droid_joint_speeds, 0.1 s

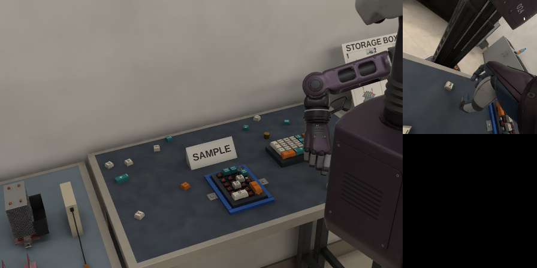R joints 93 62 -113 109 123 -74 -104, 344 -205 55, 0 1 -100, -75 66 1, 20, tips 14 17 91, 14 62 92, 5 36 62, -8 33 56, -18 32 50. Torso joints 639. Base. Camera -265 585 758, 69 -50 -52, -60 -80 -4

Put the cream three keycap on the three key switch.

[-0.04, -0.06, -0.35, -0.05, -0.10, 0.15, -0.43, 0.76, 0.000, 0.000, 0.000, 0.000, 0.000, 0.000, 0.000, 0.000, 0.000, 0.000, 0.000, 0.000, 0.000, 0.000, 0.000, -0.006, 0.000, 0.000, 0.00]
